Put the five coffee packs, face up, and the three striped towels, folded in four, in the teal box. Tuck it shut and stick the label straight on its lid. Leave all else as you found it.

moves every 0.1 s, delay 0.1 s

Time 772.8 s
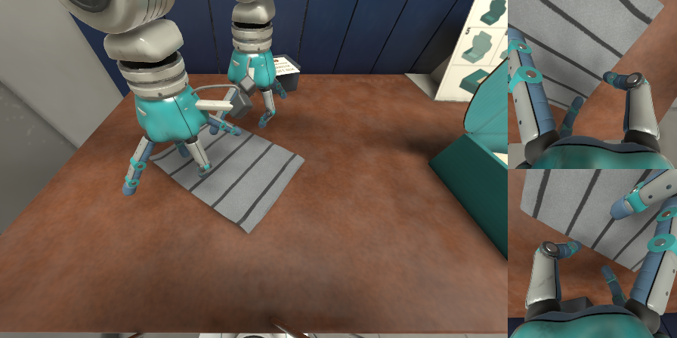C552 R499559326500600500434500575045t500471623i596500608m500529623r404500609e559473297 L475557295500600499566500425045t500529623i596500609m500471623r404500608e419458298 E500552

R496516494 L500516498500499500500
R496515494500499500500e491508498 L500516498
R496515494500498500500 L500516496500499500500
R495514495 L500515497
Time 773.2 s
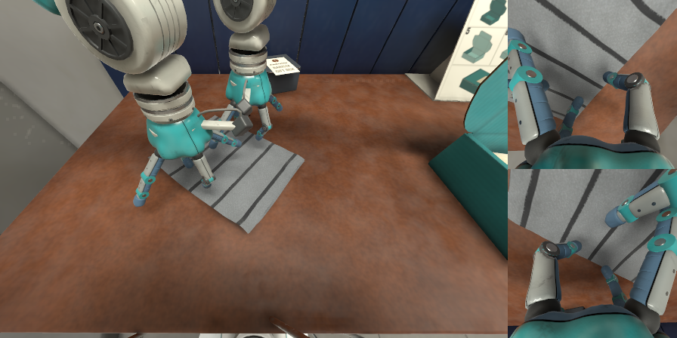C552 R497566323500600500433500574045t500471623i596500608m500529623r404500609e555477296 L475565294500600499567500426045t500529623i596500609m500471623r404500608e420464299 E500552

R498508497 L500509498501499500500
R499502498
R500499499
hold
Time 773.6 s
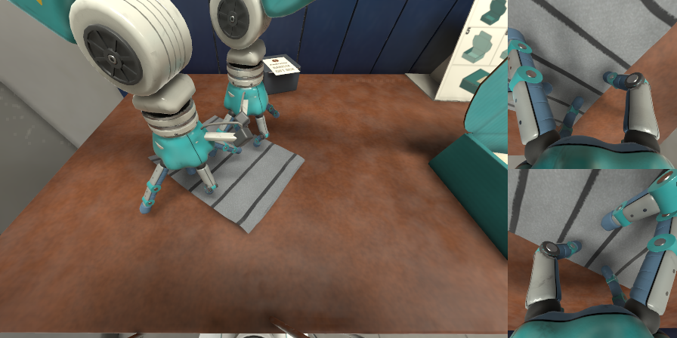C552 R497569323500600500432500574045t500471623i596500608m500529623r404500609e554479296 L475568294500600500568500426045t500529623i596500609m500471623r404500608e421466299 E500552

hold
R500500499 L500500499
R500501499 L500501499
R500502499 L500502499
R500502499 L500502499
